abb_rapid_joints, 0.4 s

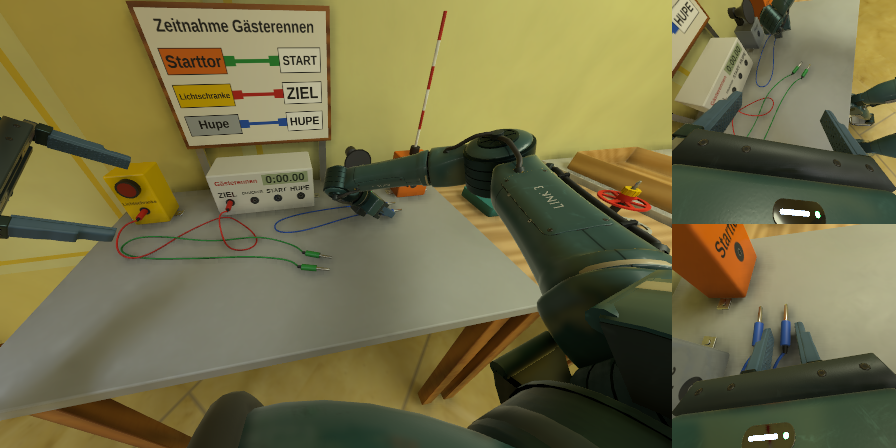R joints 96 33 -117 78 -119 102 131, 556 -373 17, 7 -78 -63, -100 -8 -1, 31. L joints 65 45 -26 105 -75 89 -49, 456 145 245, 18 -78 -61, -92 9 -38, 110. Torso joints 257. Base. Camera 109 -32 397, 72 -29 -62, -38 -93 0
T_ROB_R: MoveAbsJ [96.4,33.1,-116.9,78.1,-119.1,101.6,131.0], vmax, fine, tool0;
T_ROB_R: g_MoveTo 30.7;
T_ROB_L: MoveAbsJ [64.9,45.0,-26.3,105.4,-75.2,88.9,-49.0], vmax, fine, tool0;
T_ROB_L: g_MoveTo 110.0;
Set_torso [257.5];
Set_base [0.0,0.0,0.0];

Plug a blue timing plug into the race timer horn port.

T_ROB_R: MoveAbsJ [96.4,33.1,-116.9,78.0,-119.1,101.5,131.0], vmax, fine, tool0;
T_ROB_R: g_MoveTo 0.0;
